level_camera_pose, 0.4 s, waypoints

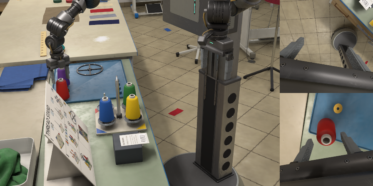R -437 859 1803, 1 100 0, 77 -1 64, 72. L 244 572 1234, 0 100 0, -53 0 85, 110. Base. Camera 984, -2 47 88, 100 3 0
R391715701501600500577499564072 L561643559500600500447500585110 B500500500

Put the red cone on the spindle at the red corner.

R391723700500600500577500564072
